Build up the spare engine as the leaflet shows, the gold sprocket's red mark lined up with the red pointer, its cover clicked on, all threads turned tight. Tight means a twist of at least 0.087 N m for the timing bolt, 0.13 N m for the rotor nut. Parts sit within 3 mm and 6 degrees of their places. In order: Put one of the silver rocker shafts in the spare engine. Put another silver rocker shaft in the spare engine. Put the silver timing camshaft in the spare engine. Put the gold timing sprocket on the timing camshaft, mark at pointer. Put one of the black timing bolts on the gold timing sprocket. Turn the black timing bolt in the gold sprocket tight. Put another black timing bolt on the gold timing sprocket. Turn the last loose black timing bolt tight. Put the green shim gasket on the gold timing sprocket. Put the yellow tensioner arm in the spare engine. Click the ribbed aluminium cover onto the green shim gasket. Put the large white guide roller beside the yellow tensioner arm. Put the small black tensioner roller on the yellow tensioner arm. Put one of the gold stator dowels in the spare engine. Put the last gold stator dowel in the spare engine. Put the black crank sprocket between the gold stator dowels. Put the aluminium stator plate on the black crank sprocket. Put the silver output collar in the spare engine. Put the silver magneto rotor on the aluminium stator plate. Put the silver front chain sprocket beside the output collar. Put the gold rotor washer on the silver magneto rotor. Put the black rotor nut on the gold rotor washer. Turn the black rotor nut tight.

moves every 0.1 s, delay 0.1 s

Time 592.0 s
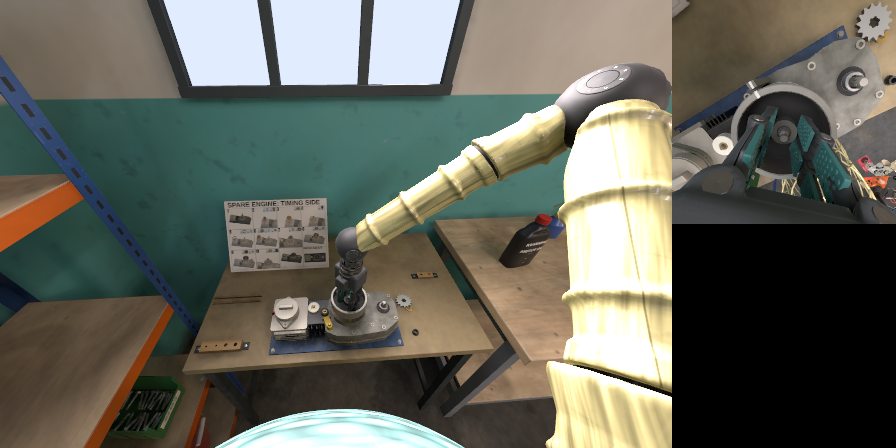C538 R510657353500600500575500433029e600520343

hold
R499500500500500500510
R499500500500500500507
hold
hold
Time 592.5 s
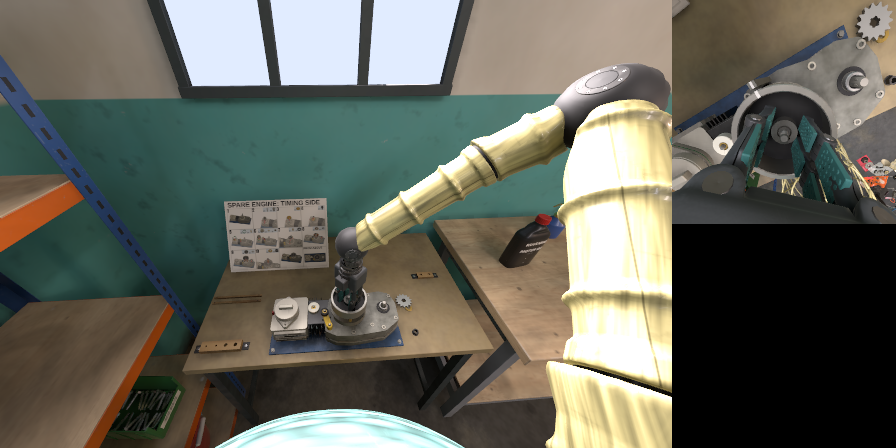C538 R510657354500600500575500433036e600520343

hold
hold
R500488499
R501476500500501500500
R508469502500503500500e518486483
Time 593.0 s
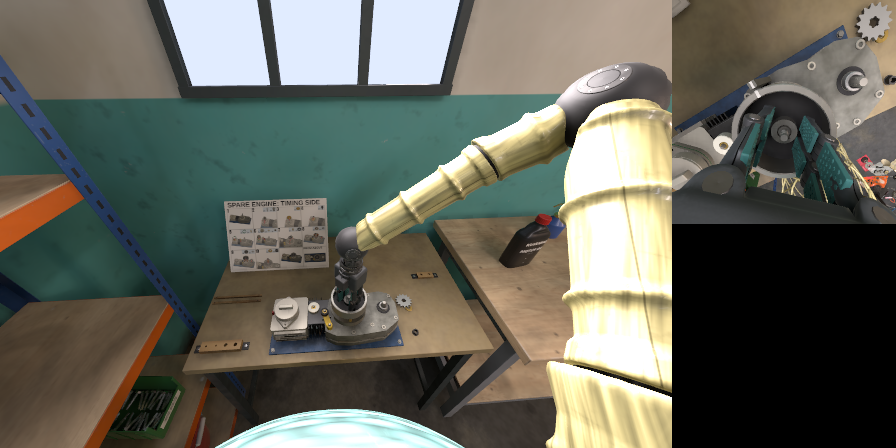C538 R510653353500600500574500433036e602517340

R517471505500507499536e525489480
R532482511499512499500e531494479
R543495516499517499500e535500479
R548500518499519499500e536503479
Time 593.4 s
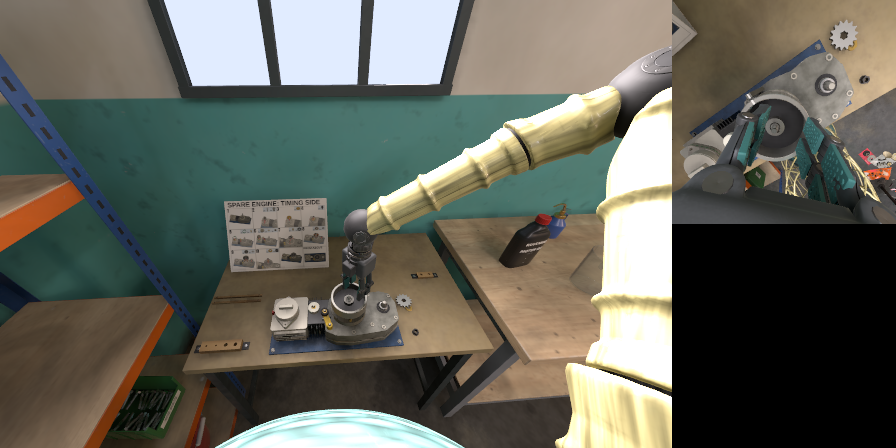C538 R520644357501600499565499424068e615514332

R548501517499519498500e534505480
R547501517500519498500e531505480
R547505517500519498500e528507482
R545513516499519498500e524510486
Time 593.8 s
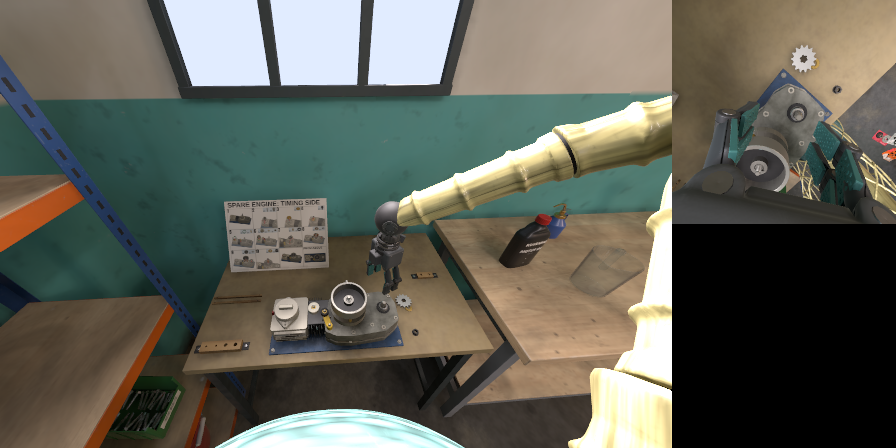C538 R541645364502600498540498408072e630517323

R543522515499519498500e519513492
R536532513499518498500
R528539511499518498500
R519545507499519498500e497519516
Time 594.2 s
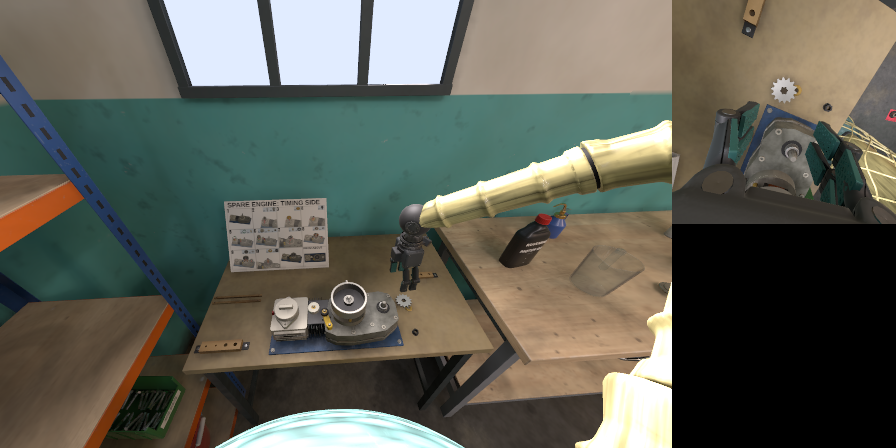C538 R558655371502600495513495401072e635523322

R512546505500519499500e495522518
R507540502500515499500e493518517
R503530500500511499500
R500516499500506500500
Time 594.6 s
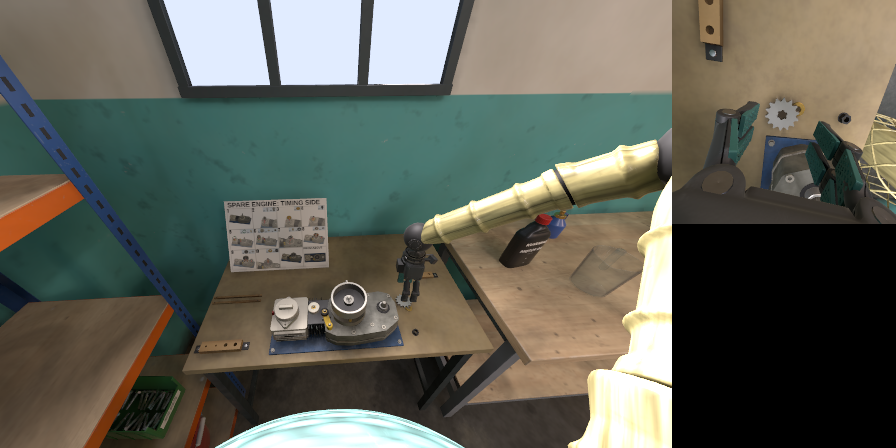C538 R563674372503600493488494401072e632531330

hold
hold
hold
R499511501500500498500
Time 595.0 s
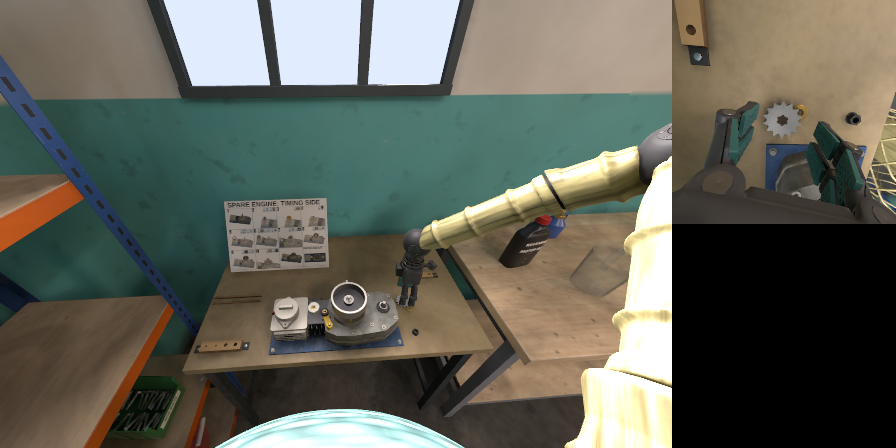C538 R563676372502600493485494401072e632532330

R499521501500500496500
R499522500e487511515
R499517500e497511508
R500509499
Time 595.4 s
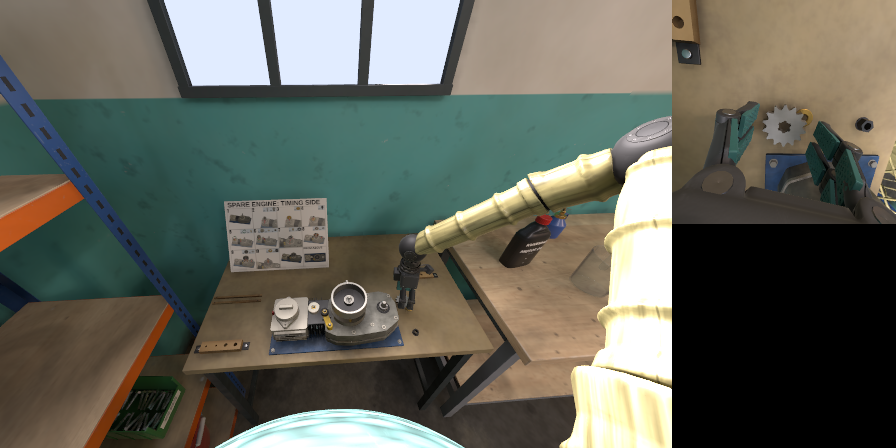C538 R563684372506600493484494401072e628536335

hold
hold
R499499500500501500460
R500499500500501500460
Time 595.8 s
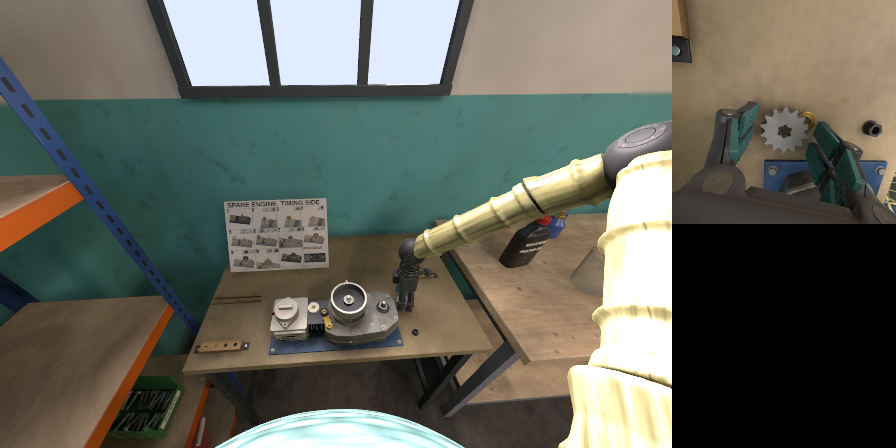C538 R563686372506600493484494401072e627537336

R500500500500500500460
R500500500500500500490
R499500500500500500490
R499500500500500500490
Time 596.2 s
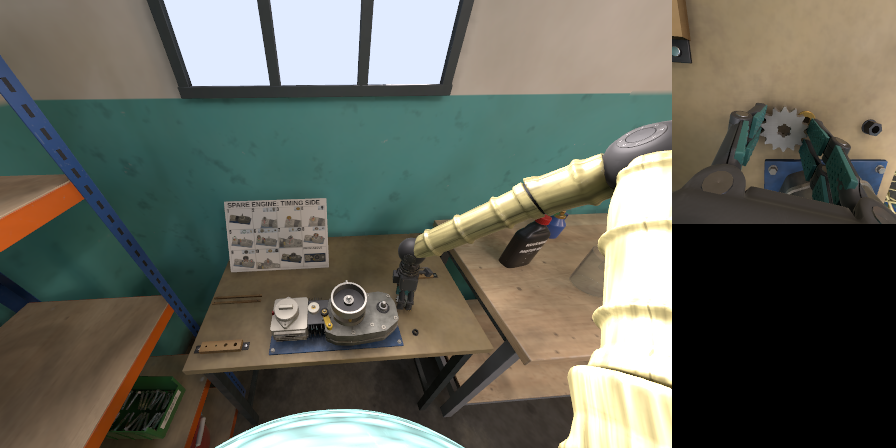C538 R563685372505600493484494402055e627537336

hold
hold
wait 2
R500487500501494500500
R499473499501488500500
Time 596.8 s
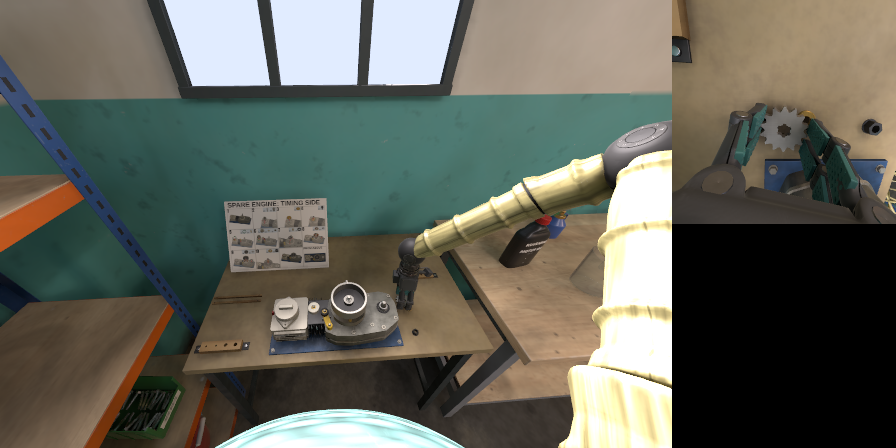C538 R563685372506600493485494401055e627535335

R497460497501480501500e512480480
R494454496501474501500e516479476
R490453494501471501500e513479477
R485457490501470501500e509480480
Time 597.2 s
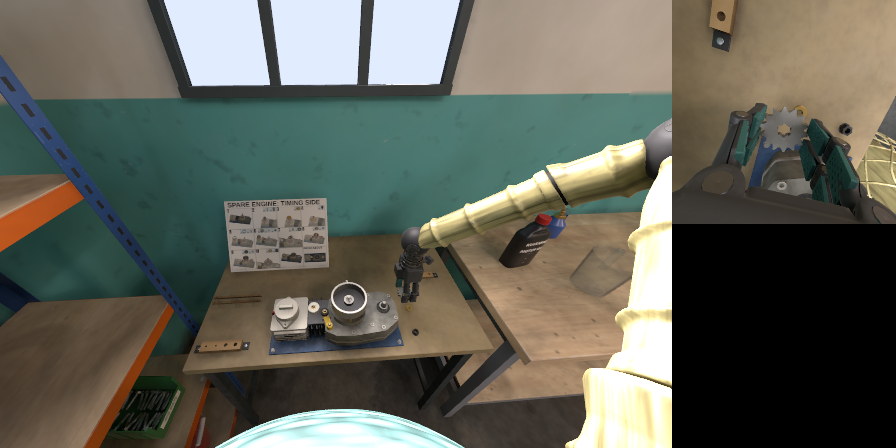C538 R561667371505600498518497402055e633526326

R475466483500470502500e502485488
R467477477500471502500e495489497
R462490474500471502500e487494507
R463501474500472502500e484498513
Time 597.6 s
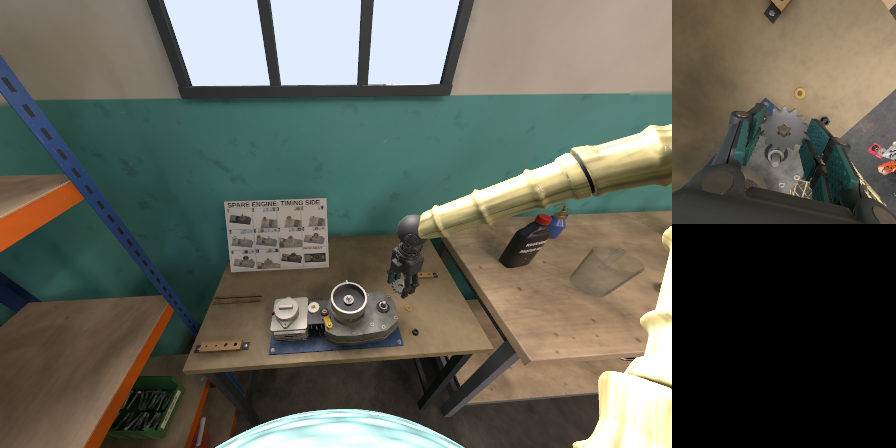C538 R550655363503600501559499419055e631520324

R471510480499477502500e485504516
R482514487499484502500
R492511494499492502500
R497504498500498501500
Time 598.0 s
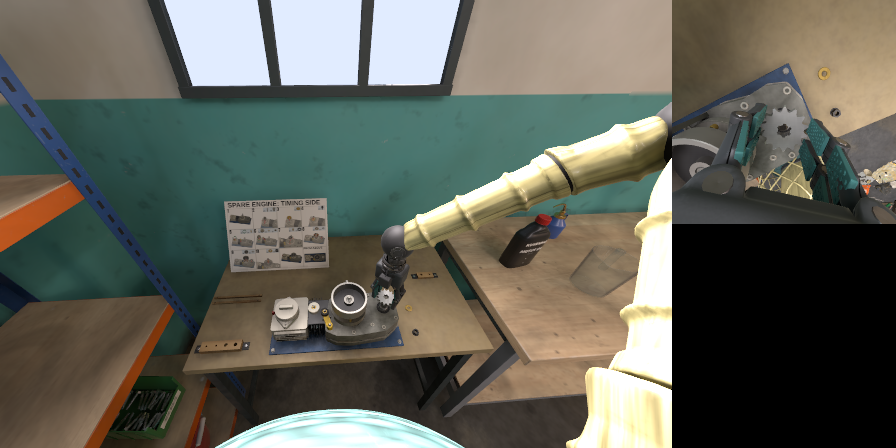C538 R539659355501600500581499441055e626522329

hold
R500499500
hold
R500502499
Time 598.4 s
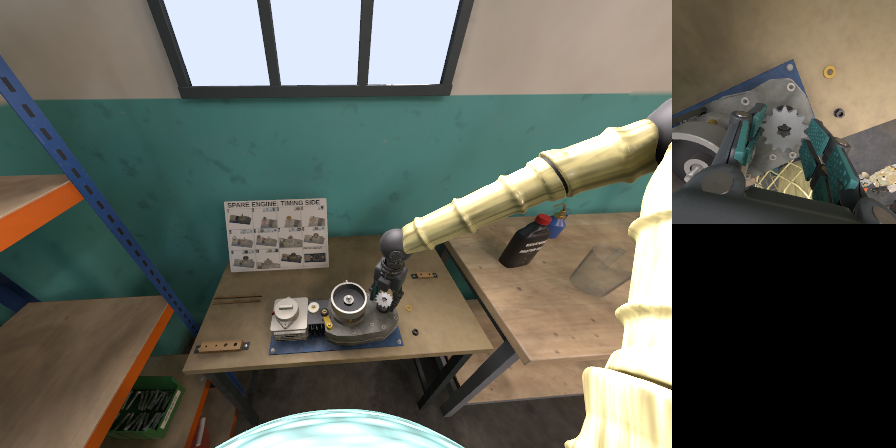C538 R539659355500600500581500441055e626522329

R500504498
R500505499500501500500
R500505500
R500505500
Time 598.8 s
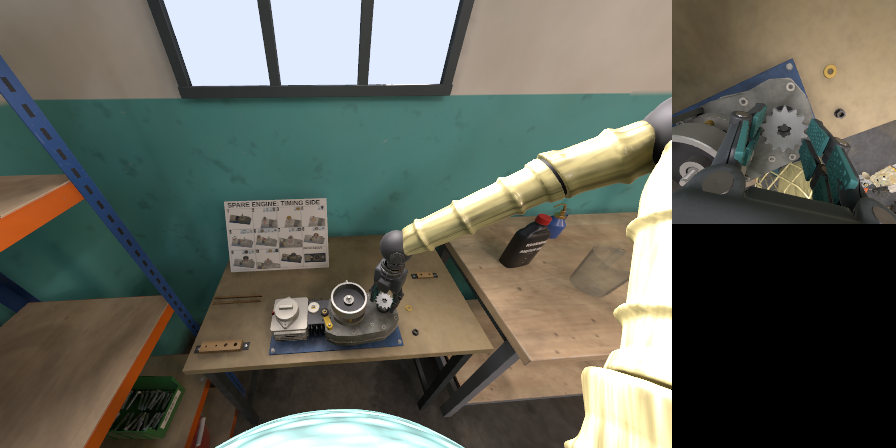C538 R539661355500600500580500441055e625523331

R499505500
R499505500
R499505500
R500505499
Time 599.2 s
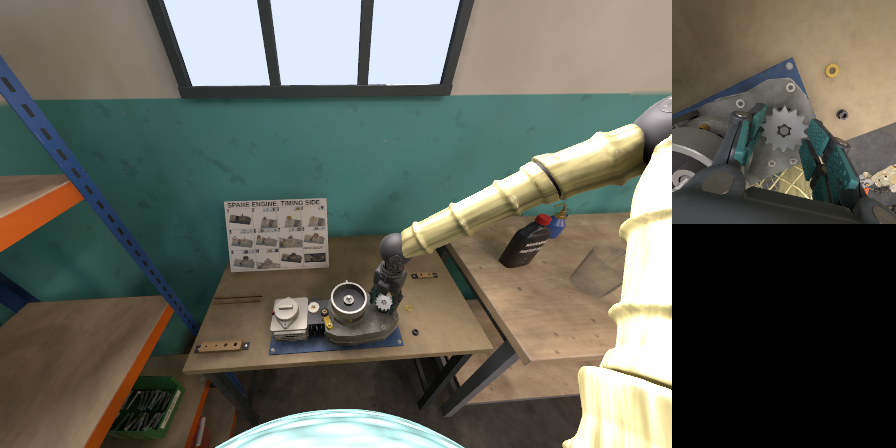C538 R539664355500600500580500441055e624524332

R500505499
R499505500e500505503
Re500504502
R500499500
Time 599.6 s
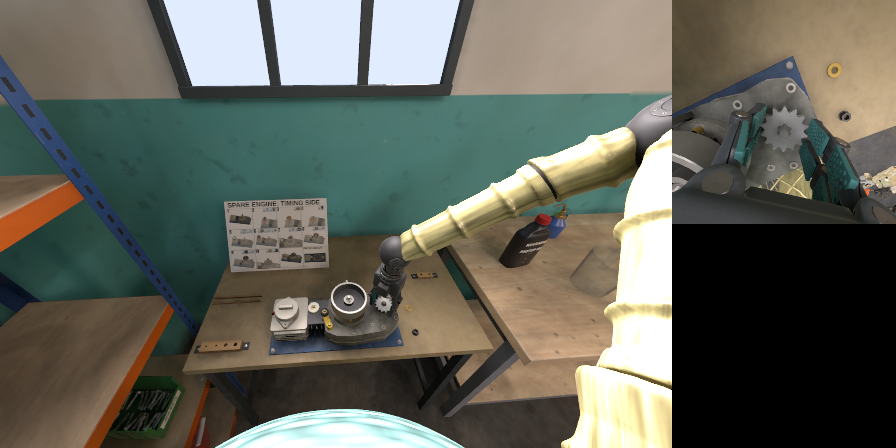C538 R539666355500600500580500441055e624526333

hold
hold
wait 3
R499500500500500500510
R499500500500500500508
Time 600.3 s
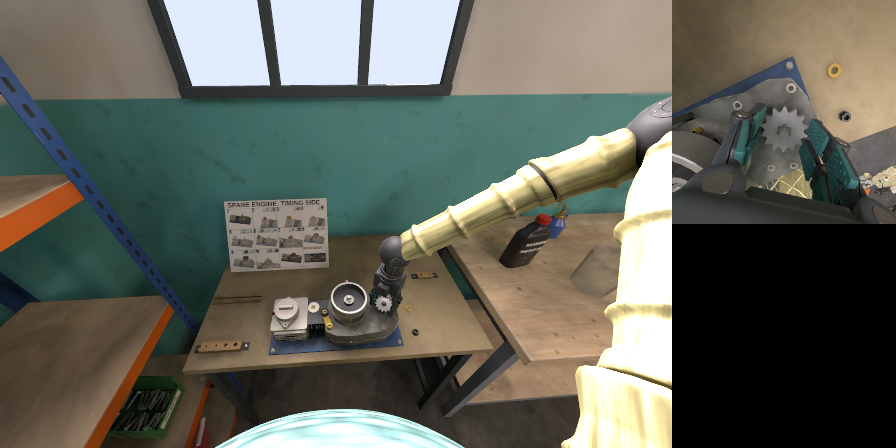C538 R539666355500600500580500441057e624526333

hold
hold
hold
R500500499
hold
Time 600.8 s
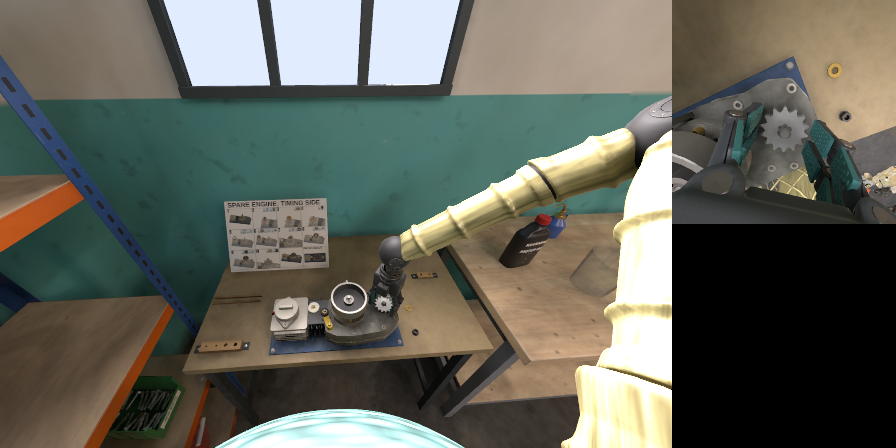C538 R539666355500600500580500441063e624526333

hold
hold
R500486500
R502474501500502500500
R515478505500514500500
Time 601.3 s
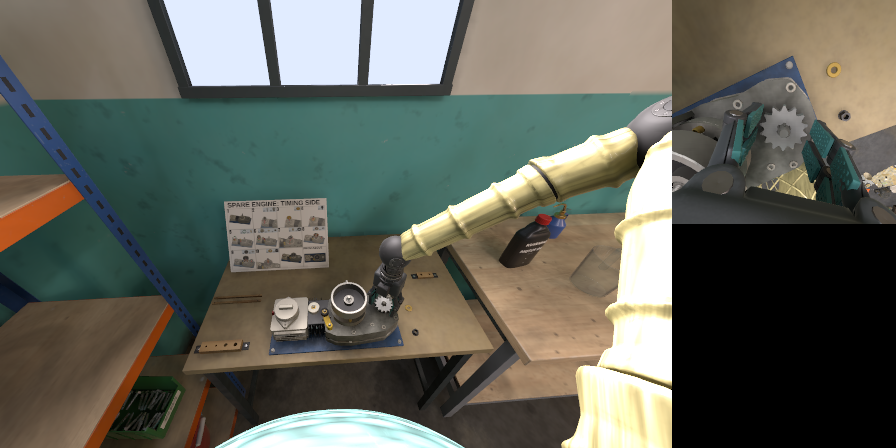C538 R539662355500600500580500440063e625522329

R530491510500527500477e525498478
R539499515500533500500e529504477
R540503515500535500500e526505479
R536510514500536500500e520507486
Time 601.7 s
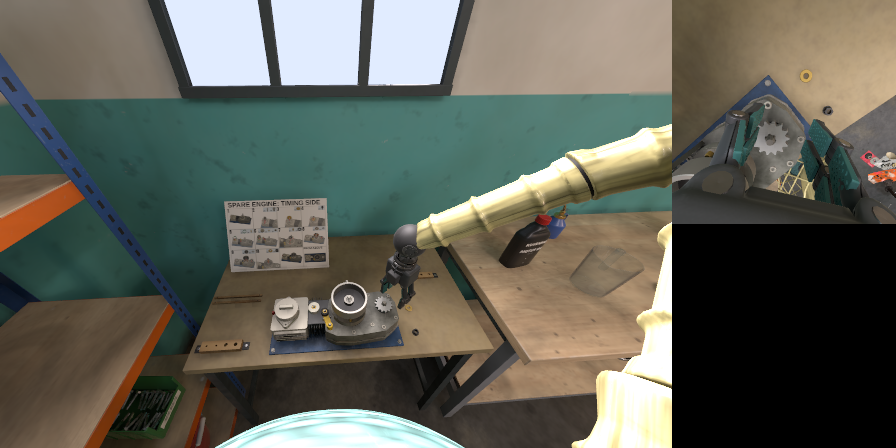C538 R552658360500600500551500414042e637523320

R531518512500536500500e513510494
R524529509500536500500e505513504
R516536506500534500500e498515512
R508533503500528500500e494514515
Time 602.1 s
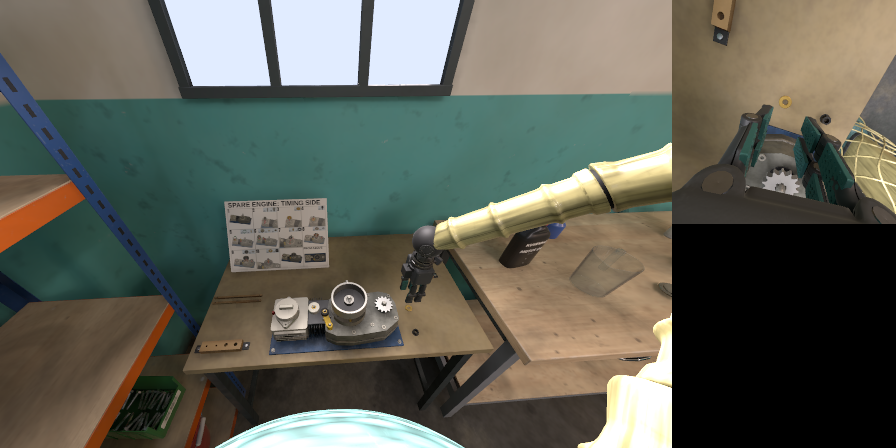C538 R565668365499600500499500400040e640529321

R502524501500522499500e494511513
R500512500500512499500e497506507
Re499502502
R500500500
